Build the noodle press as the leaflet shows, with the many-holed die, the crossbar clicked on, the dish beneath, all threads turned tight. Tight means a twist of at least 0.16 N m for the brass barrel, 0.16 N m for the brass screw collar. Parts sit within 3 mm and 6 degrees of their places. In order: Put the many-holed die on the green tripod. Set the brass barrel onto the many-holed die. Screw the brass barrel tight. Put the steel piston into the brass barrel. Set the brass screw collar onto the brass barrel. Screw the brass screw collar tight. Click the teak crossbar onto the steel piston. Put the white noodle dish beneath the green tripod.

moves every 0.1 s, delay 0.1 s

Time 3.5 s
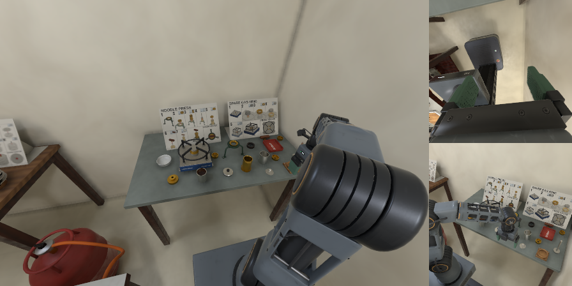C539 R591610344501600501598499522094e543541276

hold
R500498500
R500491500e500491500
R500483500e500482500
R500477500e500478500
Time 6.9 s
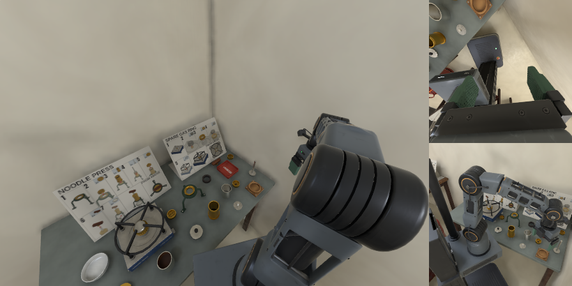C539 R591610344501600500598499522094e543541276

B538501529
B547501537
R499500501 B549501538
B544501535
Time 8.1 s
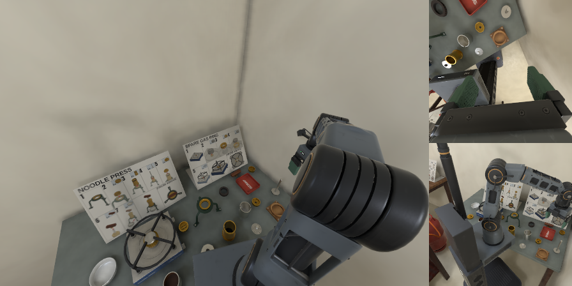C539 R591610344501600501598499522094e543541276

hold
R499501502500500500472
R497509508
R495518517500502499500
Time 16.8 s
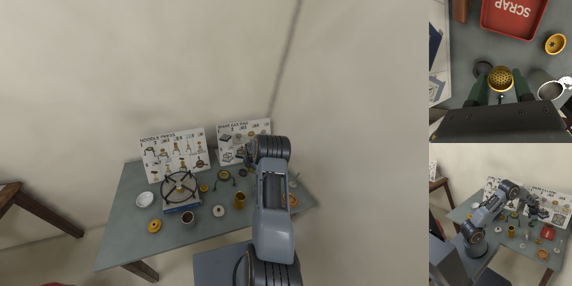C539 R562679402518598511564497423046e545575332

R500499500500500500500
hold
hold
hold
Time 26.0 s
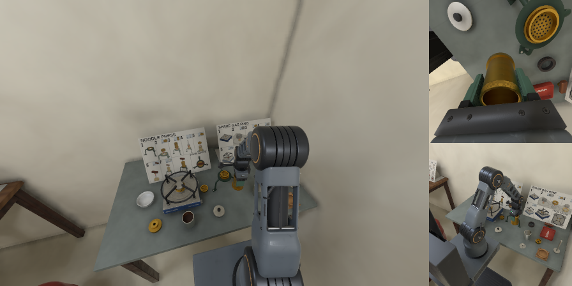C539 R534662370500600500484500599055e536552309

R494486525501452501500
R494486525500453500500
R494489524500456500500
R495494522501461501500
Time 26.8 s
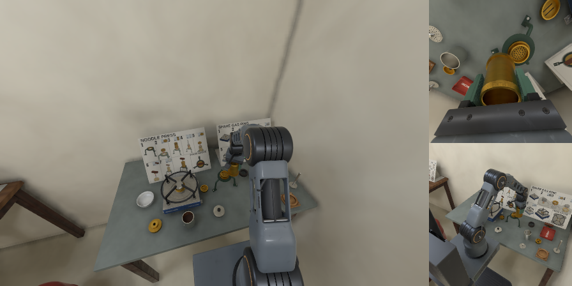C539 R530656388500600500405500531055e534558318

hold
hold
hold
R487499501500494500500
R475500502500487500500
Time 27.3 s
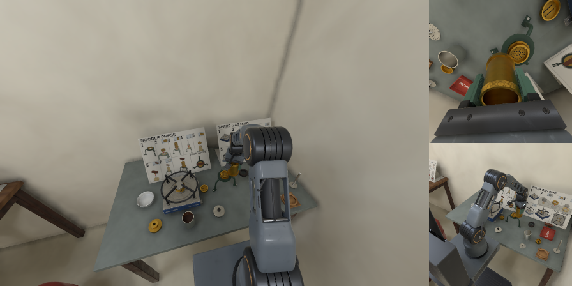C539 R530657388500600500404500528055e534559318

R472503502500485499500
R476506502500488500500
R486510501500493501500
R496513500
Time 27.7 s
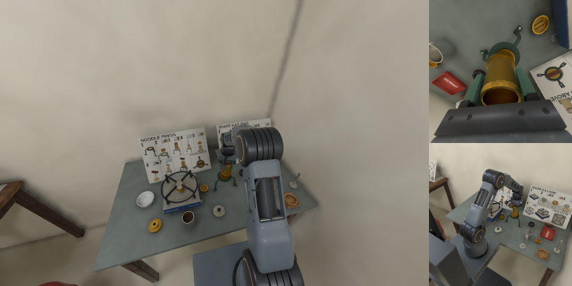C539 R519659389500600500400500509055e529561320

R500513499
R501511499
R500506500
hold
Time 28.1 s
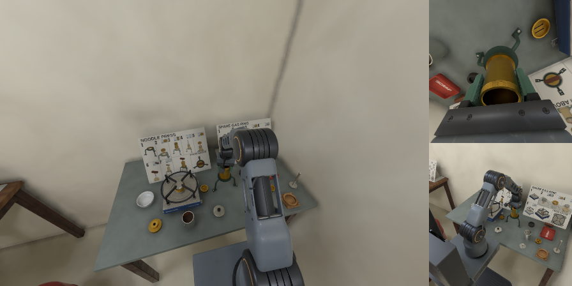C539 R517665389500600500400500507055e528563322

hold
hold
R501501501
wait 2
R501502501500523499500
R501502501500546499500
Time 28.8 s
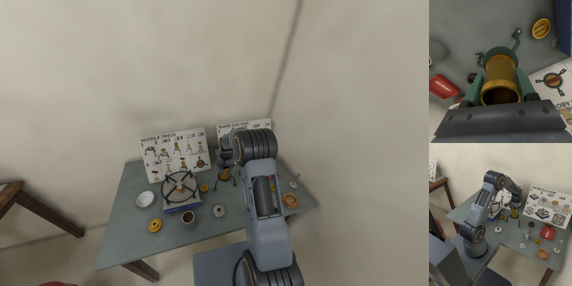C539 R517665389500600500401500512055e528563323

R501502500500554499500
R501502500500555499500
R501501500500555499500
R501501500499554499500
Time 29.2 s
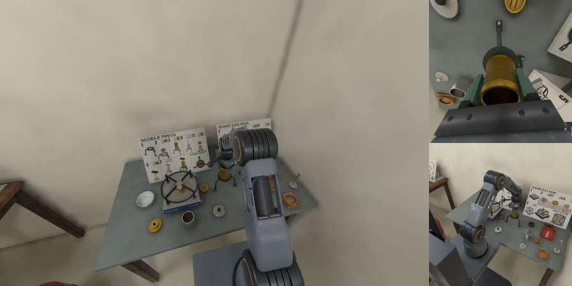C539 R517665389499600500441499580055e528563322

R501501500499554499500
R501501500499554499500
R501501500499554499500
R501501500499554499500
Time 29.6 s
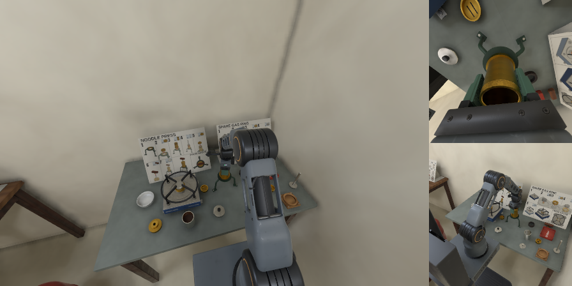C539 R517665389499600501519499598055e528563322

R501501500499555499500
R500500500499554499500
R500500500499554499500
R500500500499554500500
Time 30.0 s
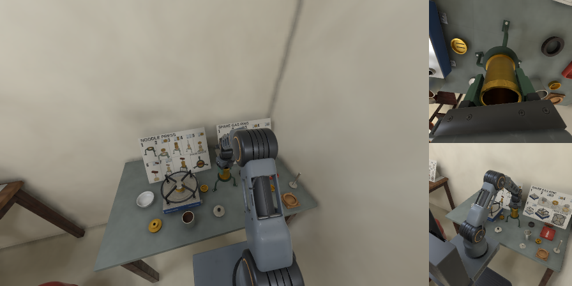C539 R517665389500600501586500551055e528563322

R500500500499554500500
R500500500499554500500
R500500500499554500500
R500500500499554500500
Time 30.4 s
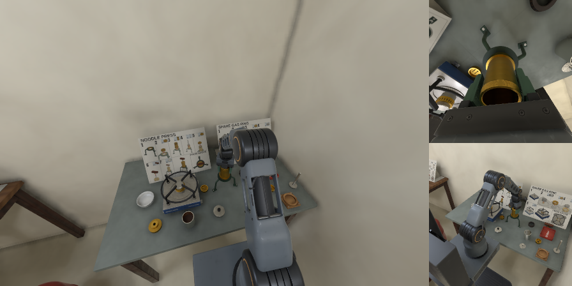C539 R517665389500600501596500471055e528563322

R500499500499554499500
R500499500499554499500
R500499500499554499500
R500499500499554499500
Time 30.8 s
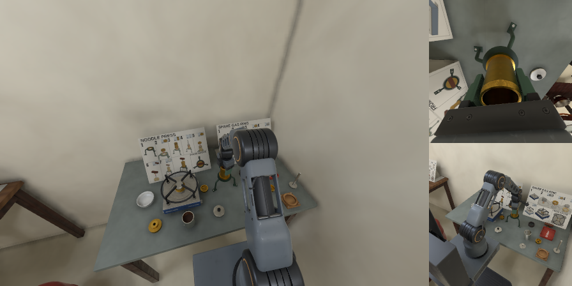C539 R517665389500600501543501410055e528563322

R500499500499554499500
R500499500499554499500
R500499500499554499500
R500499500499554500500
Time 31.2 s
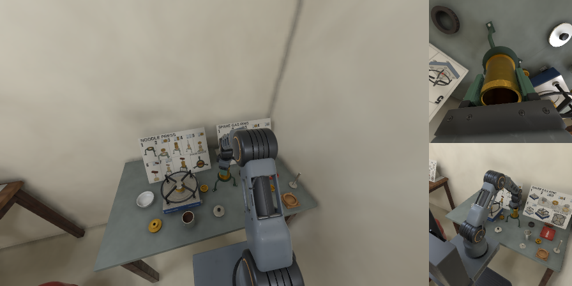C539 R517665389500600501462501408055e528563322

R500499500499554500500
R500500500499550500510
R500500500499532500509
R500500500499512500500
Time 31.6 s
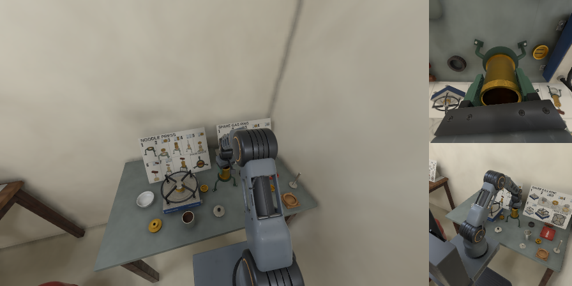C539 R517665389500600501409500459055e528563322

hold
R500500500499495500500
R500500500500475500500
R500501499500455500500
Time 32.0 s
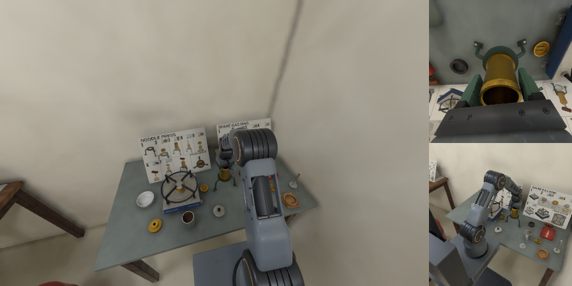C539 R517665389500600500408500461064e528563322

R500500499500447500500
R500500500500446501500
R500500500499446501500
R500500500500446500500
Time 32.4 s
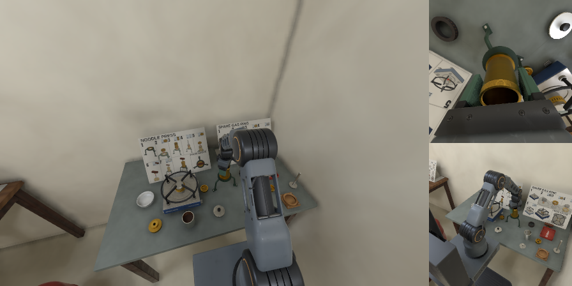C539 R517665389500600500469500405064e528563322

R500500500500446500500
R500500500500446501500
R500500500500446501500
R500500500500446500500
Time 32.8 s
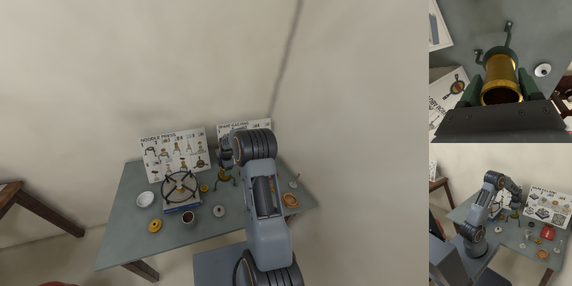C539 R517665389500600500540500408064e528563323

R500499500500446500500
R500500500500446500500
R500500500500446501500
R500500499499446501500
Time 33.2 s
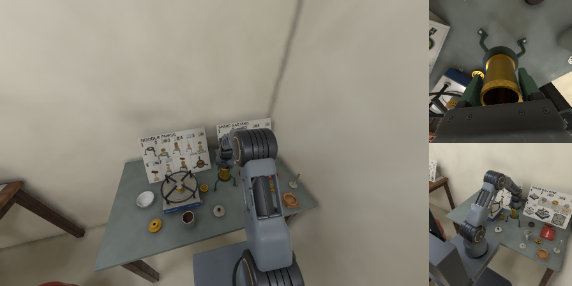C539 R517665389500600500598500478064e528563322

R501500500500446500500
R501500500500446500500
R500499500500446500500
R500499500500446501500
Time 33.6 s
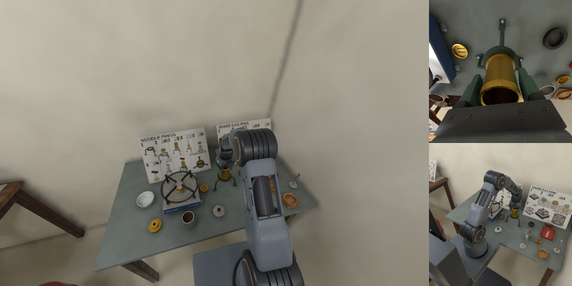C539 R517665389500600500582500557064e528563322

R500500500500446501500
R500500500500446500500
R500500500500446500500
R500500500500449500460
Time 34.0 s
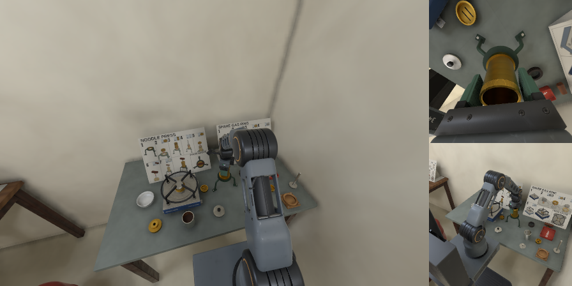C539 R517665389500600500513500599064e528563322

R500500500500468500460
R500500500500488500460
hold
R500500500500502500460
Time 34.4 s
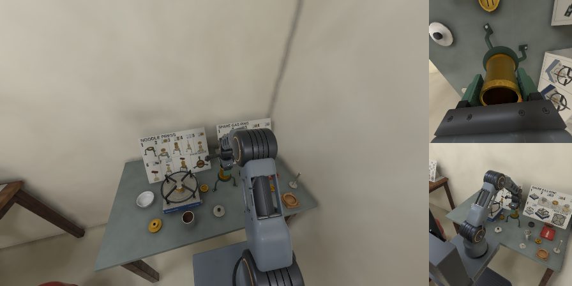C539 R517665389501600500473500596057e528563322

R500500500500502500490
R500500500499501500490
R500500500499500500490
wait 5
R500500500499524500500
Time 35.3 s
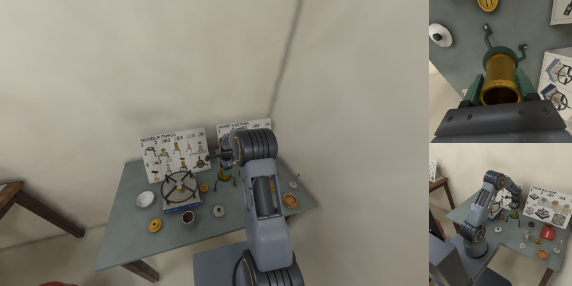C539 R517665389500600501474499597056e528563322

R500500500499547500500
R500500500499553500500
R500500500499554500500
R500500500499554500500
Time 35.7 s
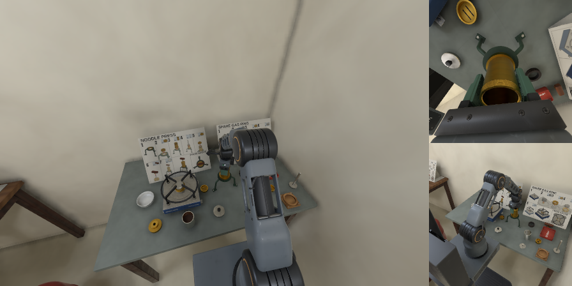C539 R517665389500600501530499596056e528563322

R500500500499554500500
R500500500499554500500
R500500500499554500500
R500500500499554499500
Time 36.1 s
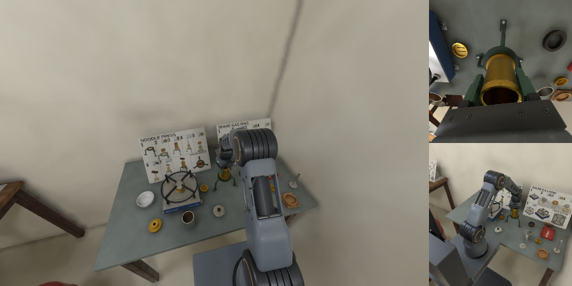C539 R517665389500600500591500542056e528563322

R500500500500554499500
R500500500500554499500
R500500500500554499500
R500500500500554499500
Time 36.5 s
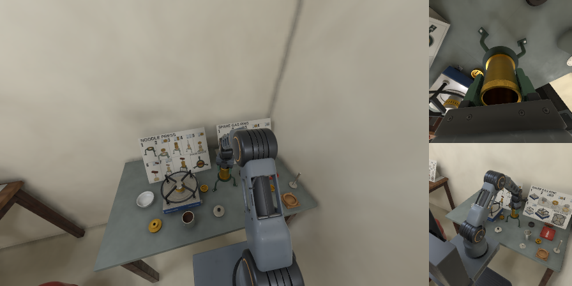C539 R517665389500600500596500471056e528563322

R500500500500554499500
R500500500499554499500
R500500500499554499500
R500500500499554499500
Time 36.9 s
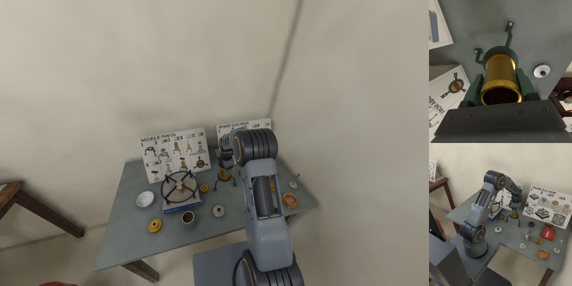C539 R517665389499600501533501406056e528563322

R500500500499554499500
R500500500499554499500
R500500500499554499500
R500500500499554499500
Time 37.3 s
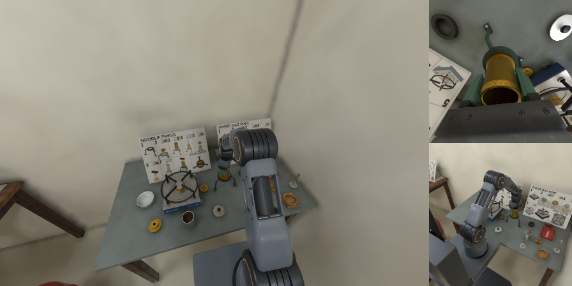C539 R517665389500600501453501412056e528563322

R500500500499550500510
R500500500499532500508
R500500500499513500500
R500500500499502500500
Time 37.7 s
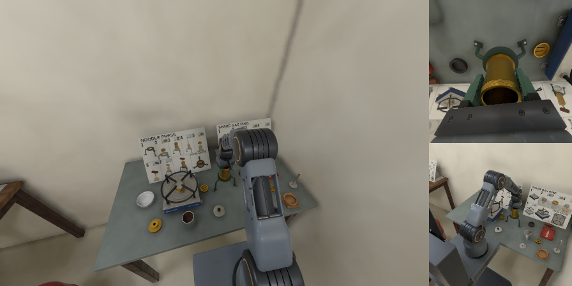C539 R517665389500600501409500459056e528563322

R500500500499494500500
R500500500499475500500
R500500500500456500500
R500500500500448501500
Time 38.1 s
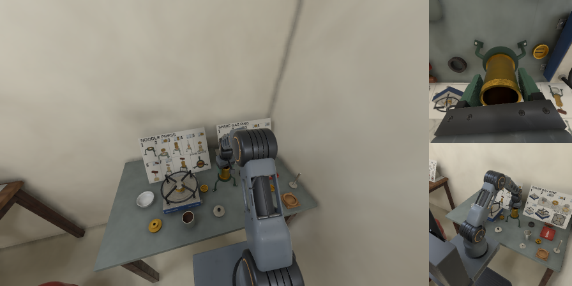C539 R517665389500600500414500449064e528563323

R500500500500446501500
R500500500500446500500
R500500499500446500500
R500499499500446501500
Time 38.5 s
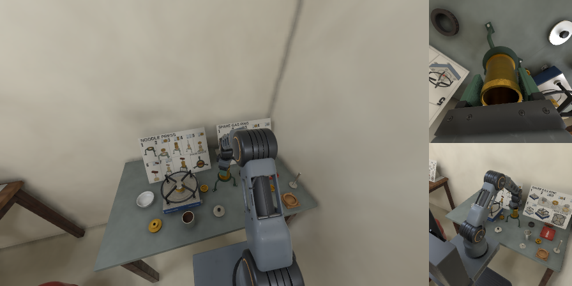C539 R517665389500600500478500402064e528563322

R500499500500446501500
R500500501500446500500
R500500500500446500500
R500500500500445500500
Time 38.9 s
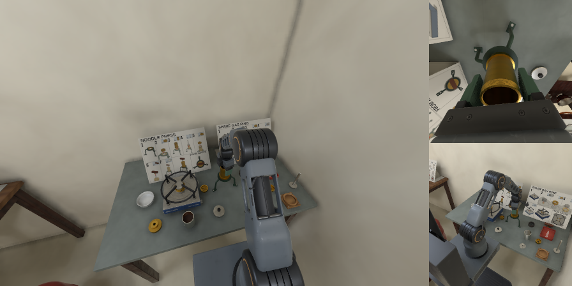C539 R517665389500600500558500418064e528563322

R500500500500446500500
R500500500499446500500
R500500500499446501500
R500500500500446501500
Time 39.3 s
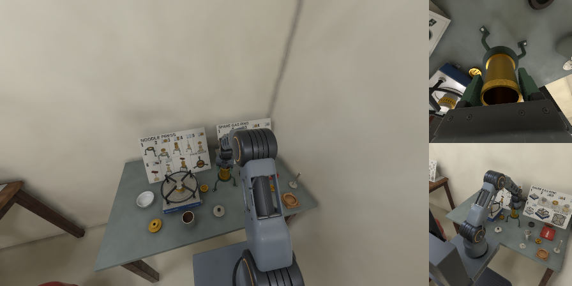C539 R517665389500600500599500488064e528563322

R501500500500446500500
R500500500500446500500
R500500500500446501500
R500500499500446501500
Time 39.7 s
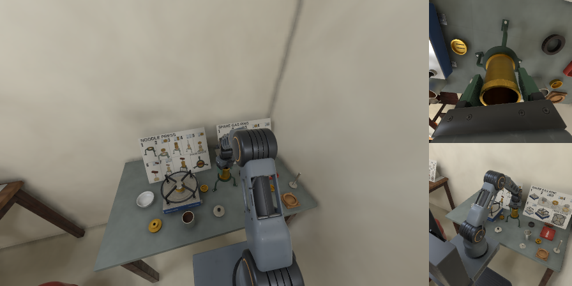C539 R517665389500600500575500566064e528563322

R500499500500446500500
R500499500500446500500
R500500500500450501460
R501500500500468501460
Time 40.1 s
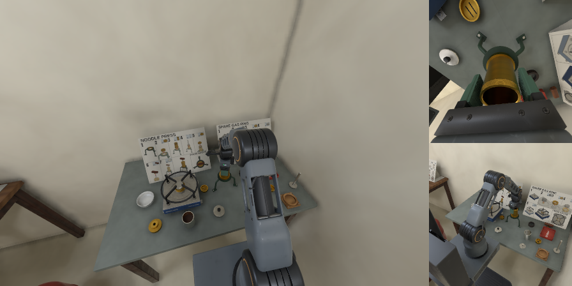C539 R517665389500600500502500600064e528563322

R500500500500488500460
R500500500
R500500500500501500500
R500500500500502500460
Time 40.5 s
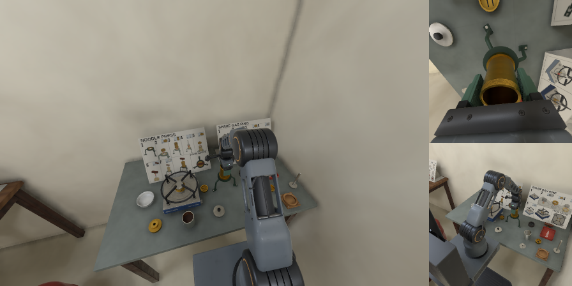C539 R517665389500600500473500596056e528563322

R500500500500501500490
R500500500499500500490
R500500500499500499490
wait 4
R500500500499523499500
R500500500499547499500
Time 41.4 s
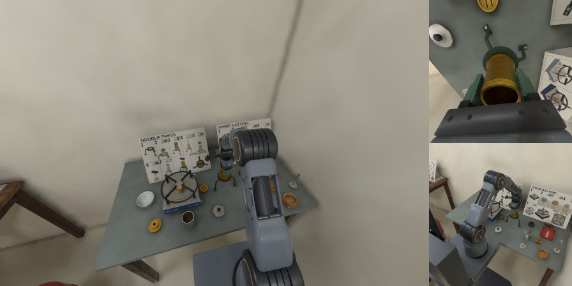C539 R517665389500600501475499597056e528563322

R500500500499554499500
R500500500499554499500
R500500500499554499500
R500500500499554500500
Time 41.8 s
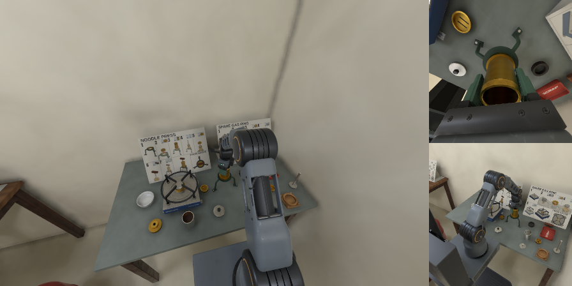C539 R517665389500600501549499587056e528563322

R500500500499554500500
R500500500499554500500
R500500500499554500500
R500500500499554500500
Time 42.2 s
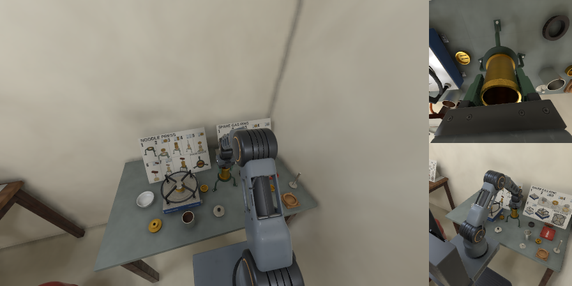C539 R517665389500600501597500522056e528563322

R500500500500554500500
R500500500500554499500
R500500500500554499500
R500500500499554499500
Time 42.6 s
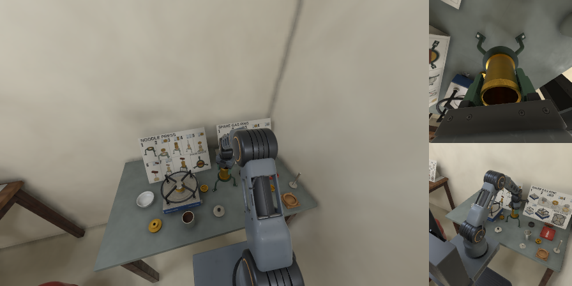C539 R517665389500600500582500443056e528563322

R500500500499554499500
R500500500499554499500
R500500500499554499500
R500500500499554499500
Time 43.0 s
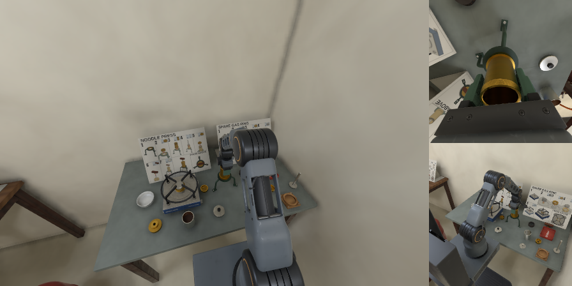C539 R517665389500600501513501401056e528563322

R500500500499554499500
R500500500499554499500
R500500500499554499500
R500500500499550500510
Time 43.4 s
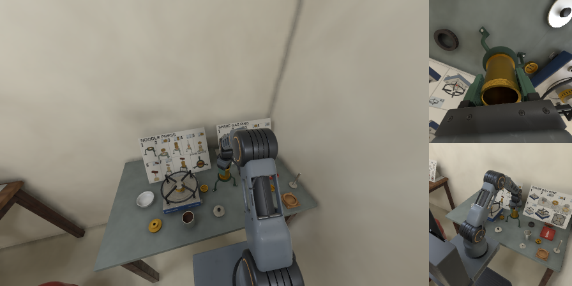C539 R517665389500600501435501424056e528563322

R500500500499532500508
R500500500499512500500
hold
R500500500499495500500
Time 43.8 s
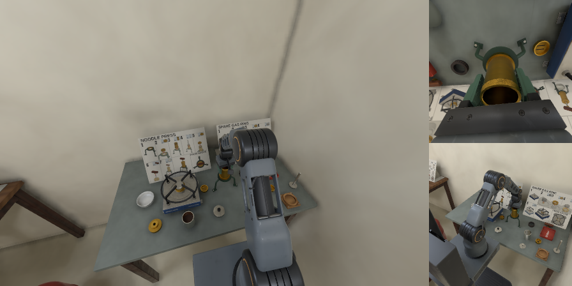C539 R517665389500600501407500464056e528563322

R500500500499475500500
R500500500500455500500
R500500500500447501500
R500500499500446501500
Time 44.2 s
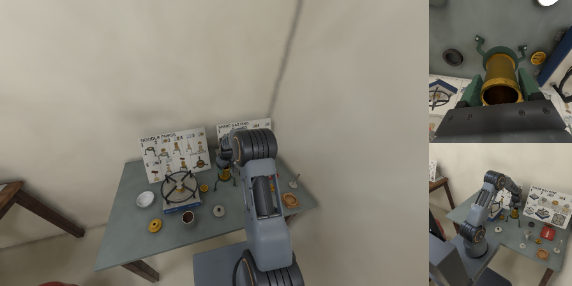C539 R517665389500600500426500433064e528563322

R500500500500446500500
R500500500500446500500
R500500500500446501500
R500500500500446501500
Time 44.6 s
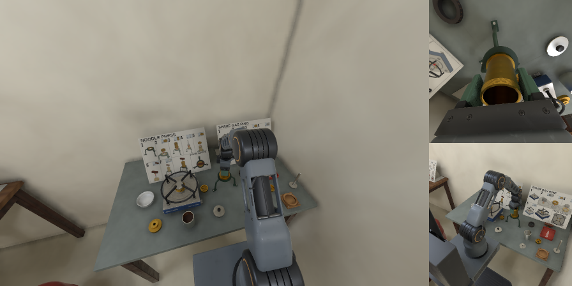C539 R517665389500600500500500400064e528563322

R500500500500446500500
R500500500500446500500
R500500500500446500500
R500499500500446500500
